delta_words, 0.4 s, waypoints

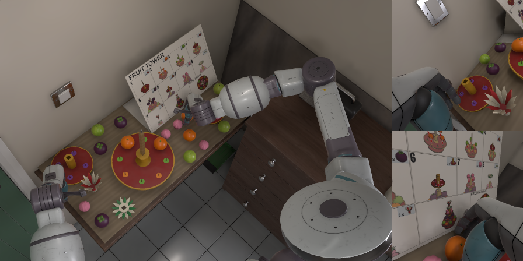R 96 1532 907, -19 98 1, 14 2 99, 62, tips 21 17 153, 30 99 155, 5 99 155. L -356 1403 503, 0 100 0, 34 0 -94, 56, tips 21 -20 153, 29 -96 154, 6 -96 154. Base. Camera 1577, 8 88 47, 100 -9 0

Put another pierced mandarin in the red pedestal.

R right 0 tipaway 0 close 30t500511500i500490500m500490500 L right 0 close 1t500500500m500501500 B500500500
